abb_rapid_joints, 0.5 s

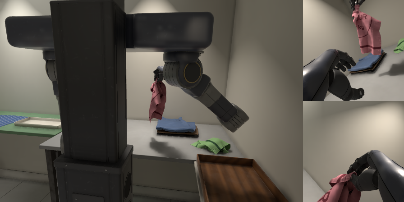R joints 56 55 -70 126 33 -49 29, 507 -83 1172, 62 35 -71, 61 35 71, 0, tips 16 49 121, 24 57 126, 4 55 125, -12 51 122, -28 52 110. L joints 20 6 12 96 78 -91 -70, 450 171 951, 32 -60 -73, -50 55 -67, 59, tips 15 -10 125, 21 -84 126, 4 -84 125, -13 -84 122, -28 -87 110. Torso joints 621. Base. Camera -490 -191 1259, 97 14 -21, 15 -99 2
T_ROB_R: MoveAbsJ [56.5,54.6,-70.0,126.2,32.6,-49.2,28.8], vmax, fine, tool0;
T_ROB_R: g_MoveTo 0.0;
T_ROB_R: Set_thumb [16.2,48.7,120.9];
T_ROB_R: Set_index [24.0,57.2,125.5];
T_ROB_R: Set_middle [4.4,54.8,124.9];
T_ROB_R: Set_ring [-12.4,50.8,121.6];
T_ROB_R: Set_little [-27.8,52.1,109.6];
T_ROB_L: MoveAbsJ [20.1,6.4,12.2,96.1,78.2,-90.6,-70.2], vmax, fine, tool0;
T_ROB_L: g_MoveTo 59.2;
T_ROB_L: Set_thumb [14.7,-9.9,124.6];
T_ROB_L: Set_index [21.1,-83.9,125.7];
T_ROB_L: Set_middle [3.8,-84.2,125.4];
T_ROB_L: Set_ring [-13.0,-84.5,121.5];
T_ROB_L: Set_little [-27.9,-86.7,109.5];
Set_torso [621.2];
Set_base [0.0,0.0,0.0];

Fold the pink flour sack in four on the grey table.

T_ROB_R: Set_thumb [20.2,74.8,105.2];
T_ROB_R: Set_index [19.6,37.3,116.7];
T_ROB_R: Set_middle [4.2,45.4,119.8];
T_ROB_R: Set_ring [-12.4,51.6,121.7];
T_ROB_R: Set_little [-27.7,52.1,109.6];
T_ROB_L: g_MoveTo 59.4;
T_ROB_L: Set_thumb [14.8,-10.3,124.6];
T_ROB_L: Set_index [21.1,-83.3,125.7];
T_ROB_L: Set_middle [3.8,-84.8,125.5];
T_ROB_L: Set_ring [-13.0,-84.6,121.6];
T_ROB_L: Set_little [-27.6,-86.0,109.5];
